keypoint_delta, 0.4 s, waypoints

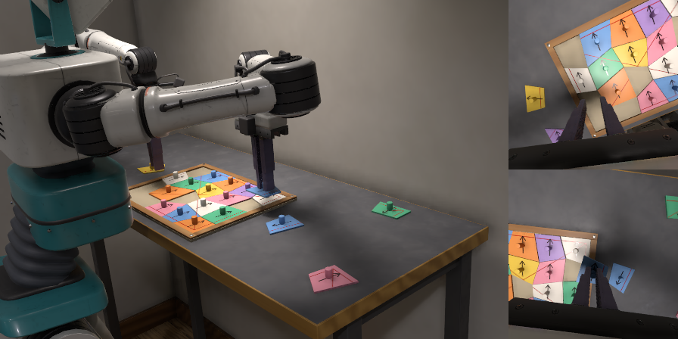R -12 448 1203, 0 100 0, 59 0 -80, 12. L -283 446 1404, 1 100 0, 38 -1 -92, 32. Base. Camera 515, -3 33 95, 100 8 0

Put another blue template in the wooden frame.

R457525522503499490493499511 L455506558497500501498499501 B500500500
